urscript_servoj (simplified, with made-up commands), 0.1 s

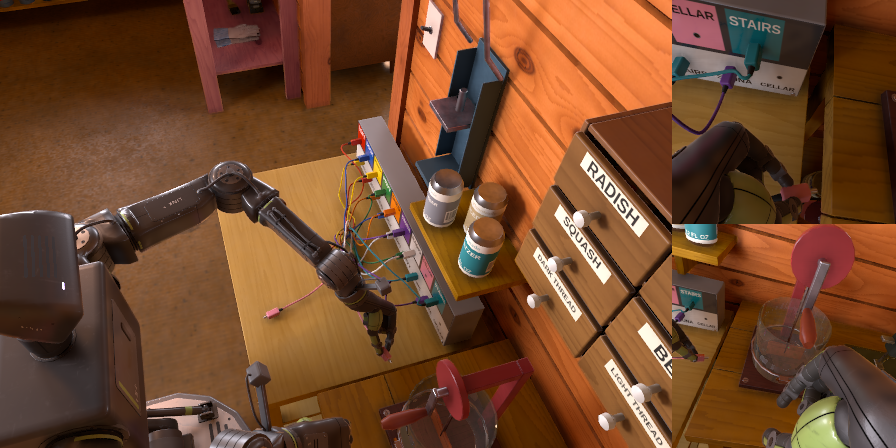R joints 119 73 -87 134 -94 79 -96, 395 -214 254, 9 36 -93, 97 -24 0, 12, tips 15 28 125, 15 65 125, 6 44 74, -10 41 66, -22 39 59. L joints 89 22 -96 83 75 -54 108, 579 -29 65, -10 -68 -73, -83 -35 44, 2, tips 15 -35 124, 16 -59 125, 7 -45 62, -10 -43 56, -22 -42 51. Torso joints 279. Base. Camera 326 -481 1125, 19 59 -78, 96 -29 1
right: servoj([2.0734, 1.2802, -1.5118, 2.3336, -1.6492, 1.3745, -1.6707])
right: rq_move(224)
right: set_thumb([0.015, 0.028, 0.125])
right: set_index([0.015, 0.065, 0.125])
right: set_middle([0.006, 0.044, 0.074])
right: set_ring([-0.010, 0.041, 0.066])
right: set_little([-0.022, 0.039, 0.059])
left: servoj([1.5567, 0.3866, -1.6791, 1.4428, 1.3163, -0.9458, 1.8910])
left: rq_move(250)
left: set_thumb([0.015, -0.035, 0.124])
left: set_index([0.016, -0.059, 0.125])
left: set_middle([0.007, -0.045, 0.062])
left: set_ring([-0.010, -0.043, 0.056])
left: set_little([-0.022, -0.042, 0.051])
set_torso([0.279])
set_base([0.000, 0.000, 0.0000])

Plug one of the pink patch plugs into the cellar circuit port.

right: rq_move(223)
right: set_thumb([0.015, 0.027, 0.125])
right: set_index([0.014, 0.066, 0.125])
right: set_little([-0.021, 0.039, 0.059])
left: servoj([1.5559, 0.3435, -1.6808, 1.3989, 1.2631, -0.9891, 2.0681])
left: rq_move(255)
left: set_thumb([0.019, -0.063, 0.112])
left: set_index([0.022, -0.031, 0.111])
left: set_little([-0.021, -0.041, 0.052])
set_base([0.000, 0.000, -0.0002])
